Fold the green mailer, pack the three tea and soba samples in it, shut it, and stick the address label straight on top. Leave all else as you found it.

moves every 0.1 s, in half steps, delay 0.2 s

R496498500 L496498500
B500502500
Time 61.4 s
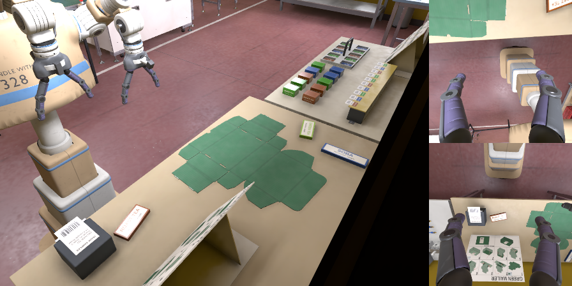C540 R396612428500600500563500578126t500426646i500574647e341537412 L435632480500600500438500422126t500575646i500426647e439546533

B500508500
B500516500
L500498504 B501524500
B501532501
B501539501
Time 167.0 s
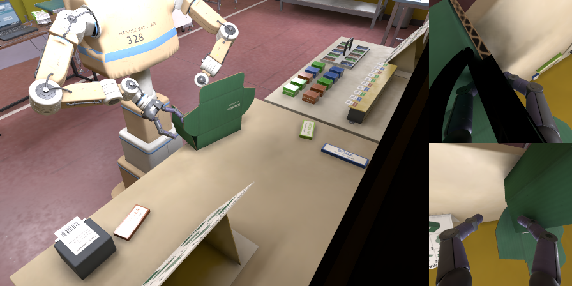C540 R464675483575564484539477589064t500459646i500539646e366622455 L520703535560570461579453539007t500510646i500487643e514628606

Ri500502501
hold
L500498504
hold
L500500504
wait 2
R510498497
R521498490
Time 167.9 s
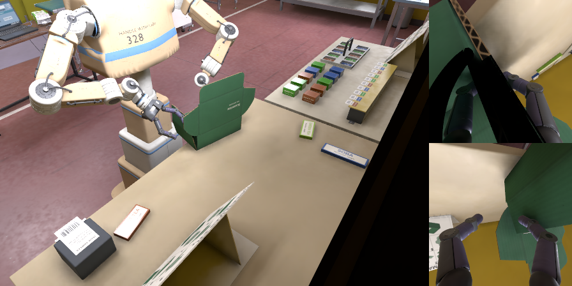C540 R464675483575564484539476589065t500459646i500541647e366622455 L521703535560570461579453539007t500510646i500487643e514628606

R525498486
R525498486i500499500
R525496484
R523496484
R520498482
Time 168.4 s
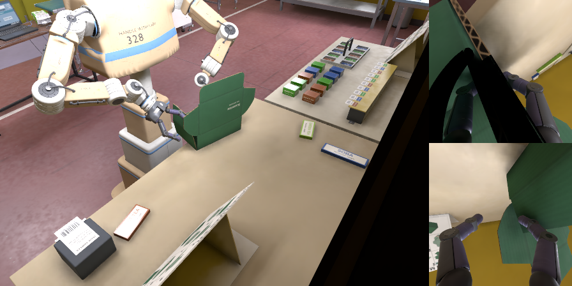C540 R469675479575564484539476589065t500459646i500541647e370621454 L521703535560570461579453539007t500510646i500487643e514628606

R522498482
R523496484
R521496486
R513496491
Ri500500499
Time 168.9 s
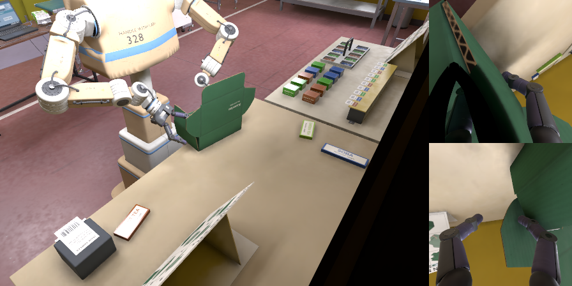C540 R475675474575564484539476589065t500459646i500540647e374620454 L521703535560570461579453540007t500510646i500486643e514628606

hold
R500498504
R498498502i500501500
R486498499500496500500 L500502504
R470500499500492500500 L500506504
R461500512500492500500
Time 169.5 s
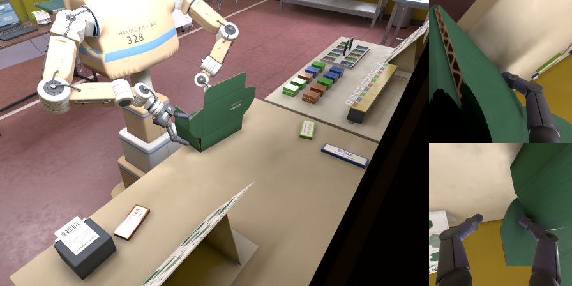C540 R476675473575564484539476589064t500459646i500540646e373620454 L521703535561569461579453540007t500510646i500486643e514628606

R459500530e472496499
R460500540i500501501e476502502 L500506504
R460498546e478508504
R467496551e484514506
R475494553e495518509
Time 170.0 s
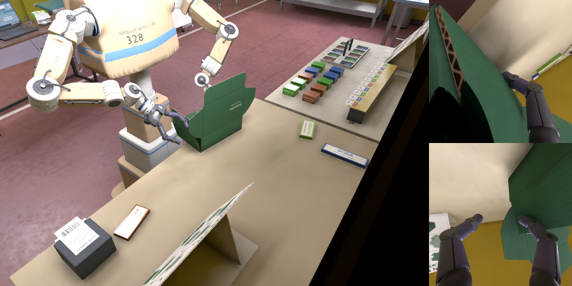C540 R467676477575564488535476591065t500459646i500541646e366619454 L521703535560570461579454540007t500510646i500487643e514628606

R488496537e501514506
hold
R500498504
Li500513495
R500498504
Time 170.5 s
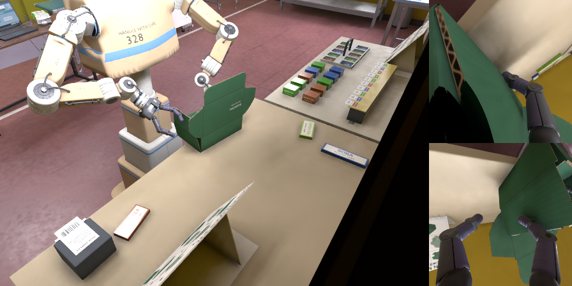C540 R461675486575565488535476591065t500459646i500541647e364622455 L521703535560570461579454540007t500510646i500487643e514628606

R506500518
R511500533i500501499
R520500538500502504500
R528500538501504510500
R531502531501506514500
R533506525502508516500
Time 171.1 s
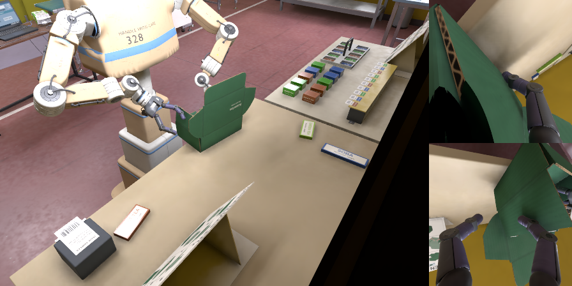C540 R464676492575565488536476590064t500459646i500540646e369625456 L521703535560570461579454540007t500510646i500487643e514628606

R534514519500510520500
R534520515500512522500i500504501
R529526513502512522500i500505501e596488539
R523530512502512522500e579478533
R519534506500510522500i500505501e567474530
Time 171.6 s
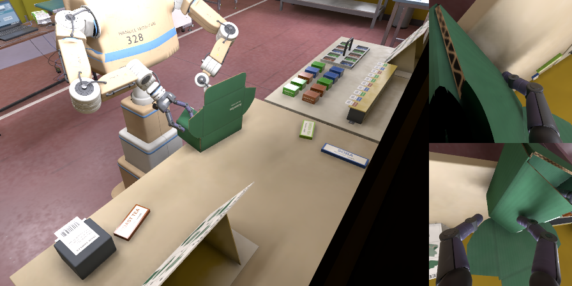C540 R473679498563576484546481587063t500459646i500539646e401624464 L521703535560570461579454540007t500510646i500487643e514628606

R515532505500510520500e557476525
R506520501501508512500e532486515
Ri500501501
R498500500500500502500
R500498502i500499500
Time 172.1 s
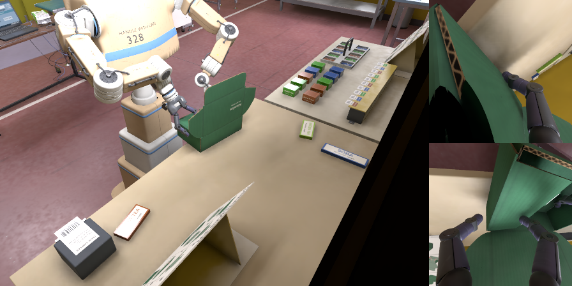C540 R476687499550585481555487583068t500459646i500544647e412619468 L521703535560570461579454540007t500510646i500487643e514628606

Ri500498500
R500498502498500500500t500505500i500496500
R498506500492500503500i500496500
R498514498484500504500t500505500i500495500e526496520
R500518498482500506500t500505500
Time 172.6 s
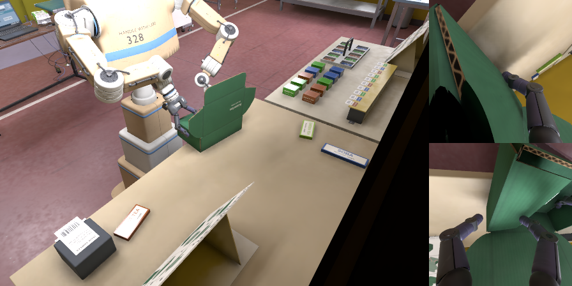C540 R476687499549585481554487583066t500460646i500543647e413619469 L521703535560570461579454540007t500510646i500487643e514628606

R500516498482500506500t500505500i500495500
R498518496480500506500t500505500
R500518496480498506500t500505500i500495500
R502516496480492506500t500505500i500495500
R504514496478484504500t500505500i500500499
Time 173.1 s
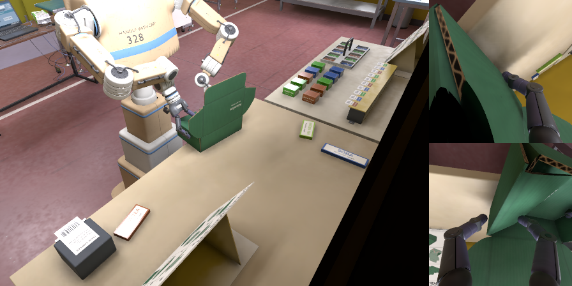C540 R476691498546583469554502584055t500468646i500540647e419620475 L521703535560570461579454540007t500510646i500487643e514628606

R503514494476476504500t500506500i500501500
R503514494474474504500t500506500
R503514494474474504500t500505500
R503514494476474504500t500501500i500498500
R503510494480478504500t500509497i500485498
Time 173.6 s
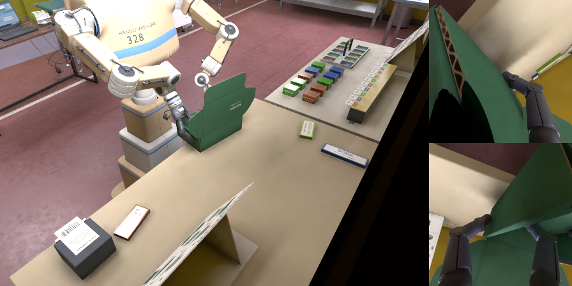C540 R478696496549577459538523590046t500477646i500540647e422621479 L521703535560569461579454540007t500510646i500487643e514628606

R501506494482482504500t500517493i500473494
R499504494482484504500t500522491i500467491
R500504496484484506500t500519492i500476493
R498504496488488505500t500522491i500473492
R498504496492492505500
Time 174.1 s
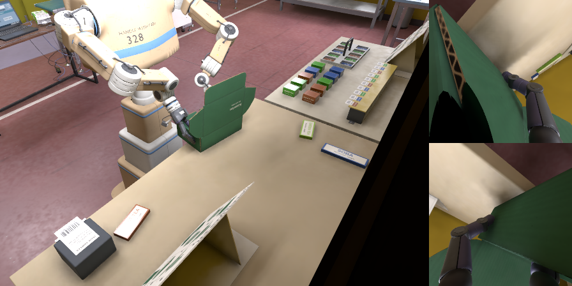C540 R478698493554571455521540589031t500482645i500530645e424619480 L521703535561569461579454540007t500510646i500487643e514628606

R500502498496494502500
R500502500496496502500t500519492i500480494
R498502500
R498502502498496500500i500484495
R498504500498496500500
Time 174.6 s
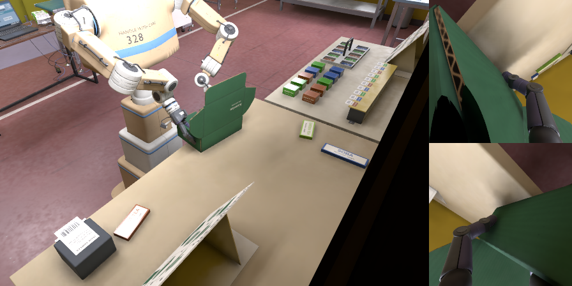C540 R478698492555570454515545588019t500486644i500522644e424619480 L521703535561569461579453540007t500510646i500487643e514628606

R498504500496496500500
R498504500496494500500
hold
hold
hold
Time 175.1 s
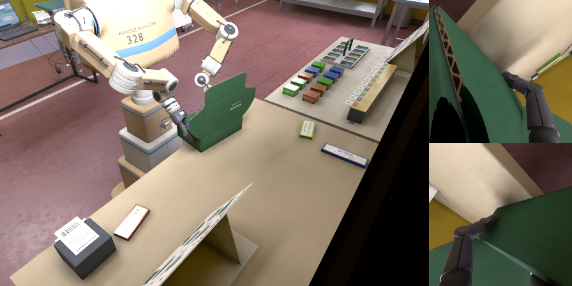C540 R478698492554570454514547587018t500487644i500522644e424618480 L521703535561569461579453540007t500510646i500487643e514628606

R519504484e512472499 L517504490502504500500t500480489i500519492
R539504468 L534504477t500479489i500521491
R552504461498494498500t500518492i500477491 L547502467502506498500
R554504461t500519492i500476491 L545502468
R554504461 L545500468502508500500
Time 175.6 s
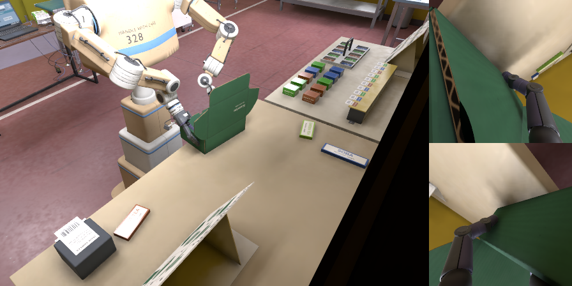C540 R485698487555570454513547587017t500488644i500522644e426612480 L527703531560569461579453539007t500510646i500487643e514625603

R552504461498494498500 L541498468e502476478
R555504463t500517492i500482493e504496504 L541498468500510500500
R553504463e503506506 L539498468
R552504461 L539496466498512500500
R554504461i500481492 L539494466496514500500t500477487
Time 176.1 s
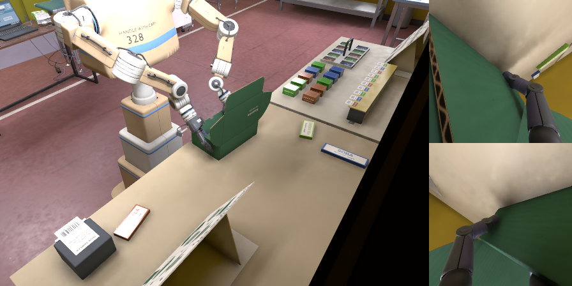C540 R499698477555570454512547587011t500490643i500518643e428610481 L539703523560570461580452537007t500512646i500488644e513621597

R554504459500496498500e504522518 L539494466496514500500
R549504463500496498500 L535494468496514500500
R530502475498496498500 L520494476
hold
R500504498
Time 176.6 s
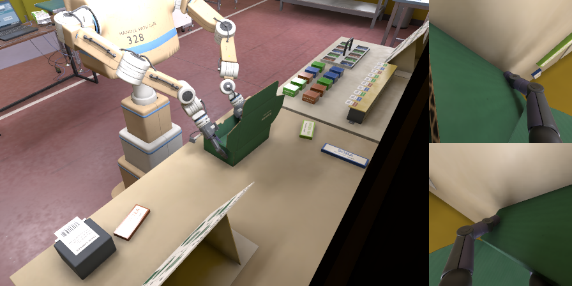C540 R512698468556570456511547588011t500492643i500519643e430613485 L549703516559571462581452534008t500513647i500488644e510620591

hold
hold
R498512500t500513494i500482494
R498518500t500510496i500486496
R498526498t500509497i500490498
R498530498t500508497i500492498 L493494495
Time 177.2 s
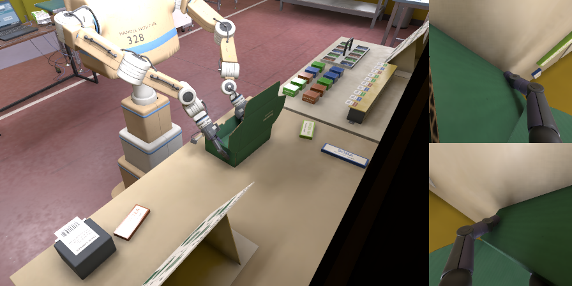C540 R512699468556570455511547587011t500491643i500519643e430613486 L549703516559571462580452534008t500513647i500488644e510620591

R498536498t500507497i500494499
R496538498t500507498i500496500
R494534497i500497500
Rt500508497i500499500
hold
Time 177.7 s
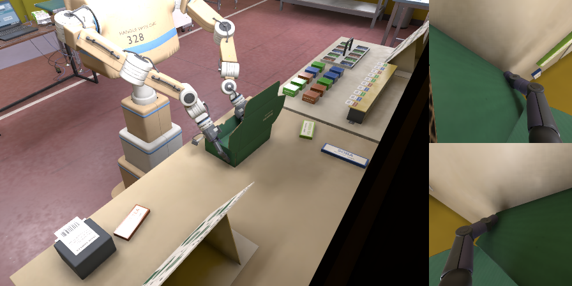C540 R513703468554571454512547587012t500488645i500516643e431617490 L549703516559571462581452534008t500513647i500488644e510620591

Rt500508497
R492516499t500506498i500500501 Lt500481491i500515493
R490512501499496494500t500502499i500500501 L495494494490514499500t500493497i500505498
R488508503t500499500i500501500 L495492494490516499500t500501500i500499500
R489504507499498494500t500497500i500503500 L498490498492518499500t500503499i500496500
R489502509498500496500t500496500i500506501 L500490500492516499500t500503499i500494500
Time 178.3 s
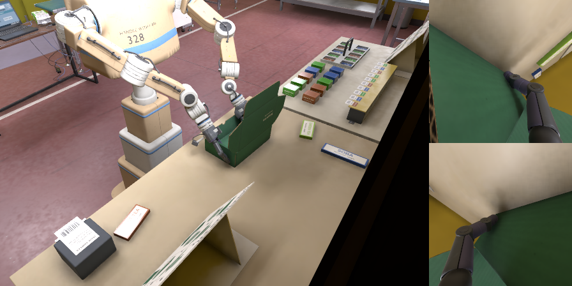C540 R512702468554571454513547587013t500487645i500516643e431617489 L549703516558571461581452534010t500514647i500488644e510620591

R489496511498500496500t500484500i500515502 L502492502494512499500t500515498i500482501
R489494513499500494500t500483500i500518503 L502492504496510498500t500516499
R489492511500502496500t500488500i500520503 L502492504496508500500t500511499i500490501
R487486511502504498500t500498500i500519503 L496488504t500502500i500496501
R478456520512514495500i500518503 L483456514493494511500t500498500i500498501
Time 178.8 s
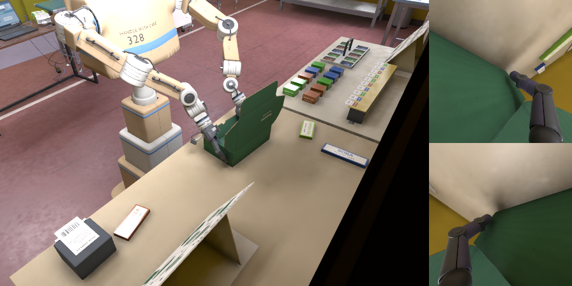C540 R510701470554570452515548587039t500470646i500525644e430616488 L549701515555570454584452527041t500531646i500474645e514618595

R469420529521522490500i500514502 L470418525488482519500
R465398532525526490500i500497501 L465396530486474523500e534458539
R467402529523526490500i500487500 L466402527488474523500t500499500i500501500e523464526
R478434518516518494500i500486499 L480434518493482515500e511478511
R491472507i500490499 Le502492498
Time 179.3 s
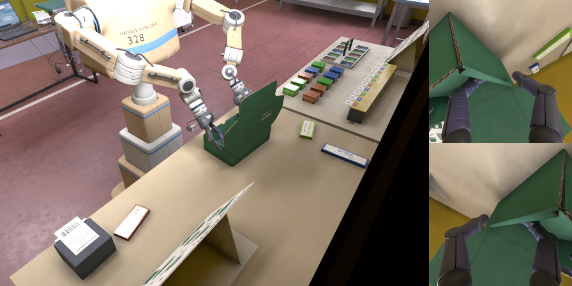C540 R504685476551573454531534589054t500470646i500541648e427607478 L544685520551573454585467541043t500530646i500471646e522609605

hold
L498498498500500500500
L496496500
hold
hold
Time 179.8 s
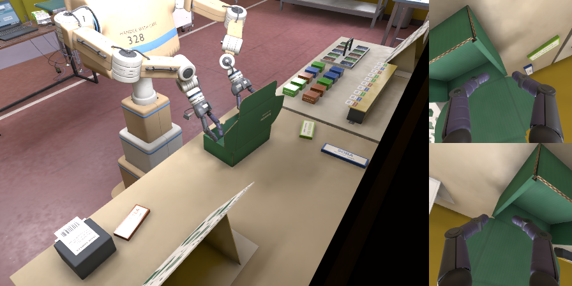C540 R503680477550574455537529588042t500470646i500529647e427606477 L542680522550574455584472546041t500529646i500471646e522608605

hold
R494498501 L496496500
R494496499
R494496499
hold
hold
